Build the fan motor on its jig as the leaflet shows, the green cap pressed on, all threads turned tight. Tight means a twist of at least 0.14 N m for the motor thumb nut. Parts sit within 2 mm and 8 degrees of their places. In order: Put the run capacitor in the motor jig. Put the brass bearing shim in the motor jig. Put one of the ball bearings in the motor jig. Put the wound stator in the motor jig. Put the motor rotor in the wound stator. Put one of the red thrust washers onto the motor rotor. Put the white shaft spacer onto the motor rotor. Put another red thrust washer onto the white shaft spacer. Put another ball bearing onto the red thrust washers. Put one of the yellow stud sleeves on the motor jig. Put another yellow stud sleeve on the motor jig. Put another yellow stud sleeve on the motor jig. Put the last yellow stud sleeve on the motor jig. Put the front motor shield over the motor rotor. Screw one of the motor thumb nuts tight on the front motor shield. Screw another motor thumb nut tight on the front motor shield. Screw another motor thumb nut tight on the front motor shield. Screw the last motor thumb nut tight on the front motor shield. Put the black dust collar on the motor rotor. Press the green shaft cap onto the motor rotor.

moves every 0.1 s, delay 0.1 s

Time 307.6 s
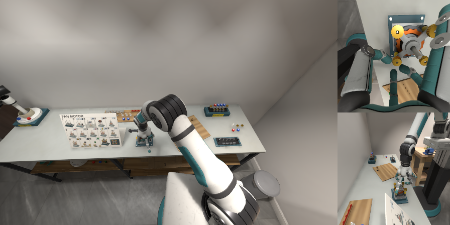C550 R458714364500600500573500568025t500479632i613464629m513517632r488517632l388463630e502575313

R501499508500490500500
R494499500500508499500
R493499495501520500500t500499501
R492498495501526501500
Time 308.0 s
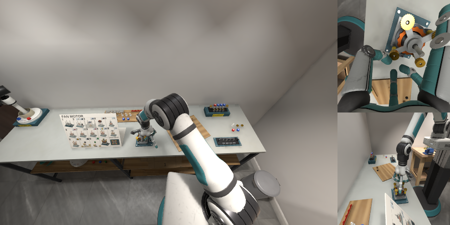C550 R460715367501600499557501582025t500481631i613464629m513517632r488517632l388463630e503576314

R492498498501527500500
R492498502501527500500t500498502
R492498505501527501500t500498502
R494499507501520501500t500499502
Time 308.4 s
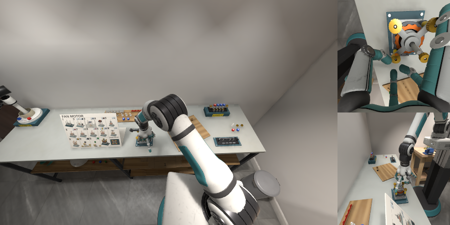C550 R458715365501600499583500556026t500479632i614463628m513517632r488517632l388463630e501576314

hold
R502499501500503500500t500502499
Rt500503499
Rt500504498
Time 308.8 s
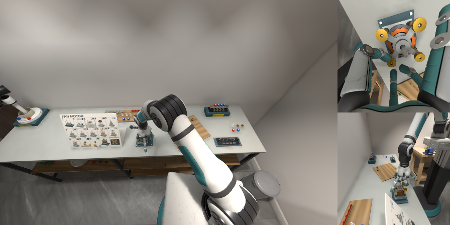C550 R456714366500600500591500541028t500475635i613464629m513517632r488517632l388463630e502576313

R502499501500508500500t500505498
R502499503500519500500t500506497
R499499504500518500500
R495499503500509500500t500507496
